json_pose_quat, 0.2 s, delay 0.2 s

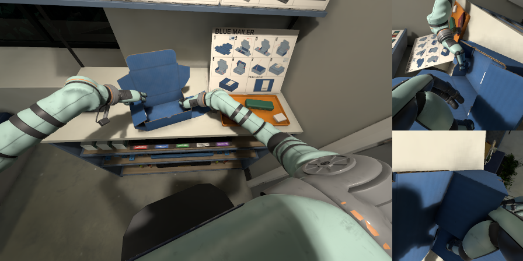R 588 -171 34, 87 9 -48, -14 99 -8, 0, tips 13 34 104, 18 44 106, 5 43 105. L 570 36 110, 51 -5 -86, -3 100 -8, 28, tips 12 -19 104, 18 -59 105, 3 -60 105. Base. Camera 136 -28 530, 46 -23 -86, -37 -93 6
{"right": {"position": [0.588, -0.171, 0.034], "rotation": [0.511, -0.082, 0.856, 0.005], "gripper": 0.000, "thumb": [0.013, 0.034, 0.104], "index": [0.018, 0.044, 0.106], "middle": [0.005, 0.043, 0.105]}, "left": {"position": [0.570, 0.036, 0.110], "rotation": [0.263, -0.022, 0.964, -0.033], "gripper": 0.028, "thumb": [0.012, -0.019, 0.104], "index": [0.018, -0.059, 0.105], "middle": [0.003, -0.060, 0.105]}, "base": [0.000, 0.000, 0.000]}

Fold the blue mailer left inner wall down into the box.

{"right": {"position": [0.587, -0.170, 0.026], "rotation": [0.528, -0.082, 0.845, 0.005], "thumb": [0.016, 0.060, 0.090], "index": [0.016, 0.024, 0.095], "middle": [0.004, 0.035, 0.100]}, "left": {"position": [0.565, 0.056, 0.107], "rotation": [0.277, -0.065, 0.940, -0.187], "gripper": 0.056, "thumb": [0.013, -0.005, 0.104], "index": [0.018, -0.073, 0.105], "middle": [0.003, -0.073, 0.105]}}
